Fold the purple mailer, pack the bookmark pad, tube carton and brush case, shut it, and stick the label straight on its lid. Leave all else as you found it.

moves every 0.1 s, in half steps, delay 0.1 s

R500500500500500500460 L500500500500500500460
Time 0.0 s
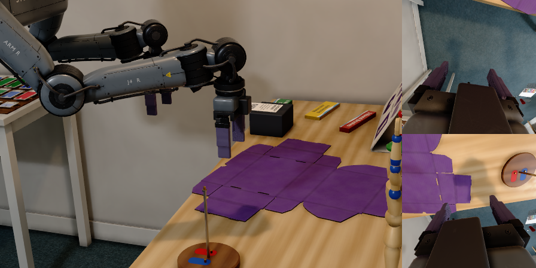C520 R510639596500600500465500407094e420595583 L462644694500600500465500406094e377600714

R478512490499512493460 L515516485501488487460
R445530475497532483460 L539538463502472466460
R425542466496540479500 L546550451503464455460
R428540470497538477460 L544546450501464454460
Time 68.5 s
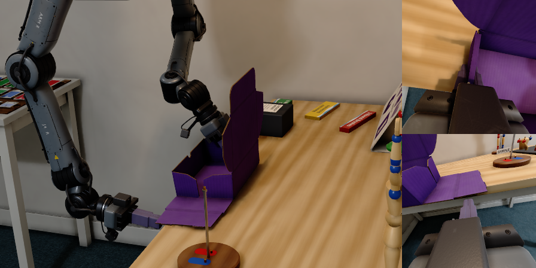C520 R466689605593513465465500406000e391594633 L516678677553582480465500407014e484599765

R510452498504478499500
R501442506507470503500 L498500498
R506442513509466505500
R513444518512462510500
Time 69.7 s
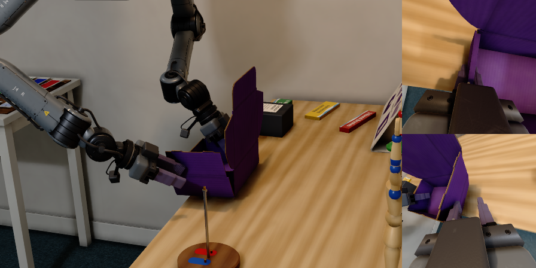C520 R481660609583553518503528404047e366573603 L516678677553582480465499406013e484599765

R546476511507504531516
R547482517505506530500
R544488523502506528500
R536502535503504520500
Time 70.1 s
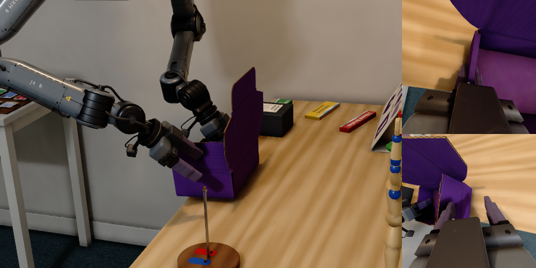C520 R491655612569570518493532406070e371577600 L516678677553582480465500406013e484599765

R529516544502502512500
R523532545497504509500
R518542538491508506500
R508552527481514507500
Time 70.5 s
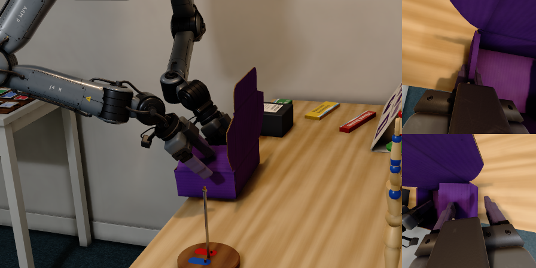C520 R497659620563576516487530406070e378585604 L517679677553582481466500406013e484599764

R499558516473520508492
R489562510467524511500 L498498498
R485558504466526514474
R484546499476518512500
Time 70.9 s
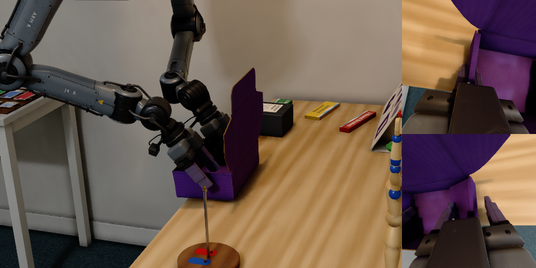C520 R497671624558581491471510405068e382590621 L516678677553582481465500406013e484599764

R487532494487508506464
R490520487492504503500
R492514489496502503468
R492514487
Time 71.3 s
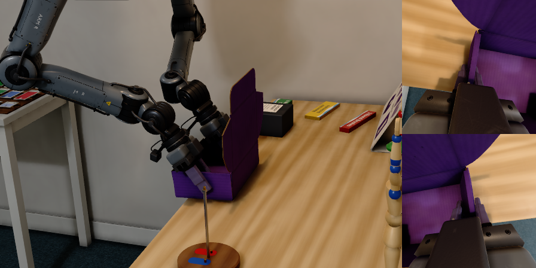C520 R496675624555582481465502406027e386592629 L516679677553583480464500407013e484599764

R492514487
R492512489
R492510489
R494508491
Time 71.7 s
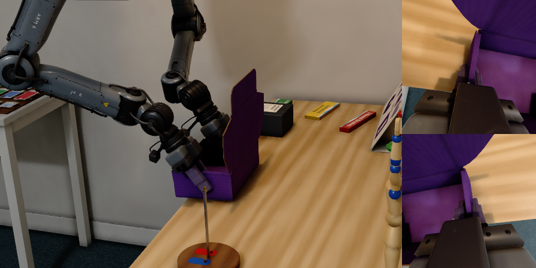C520 R495675623556582484466504406018e385591627 L516679677552583480464500407013e484599765

R495506493
R495504493
R495502495
R497500494
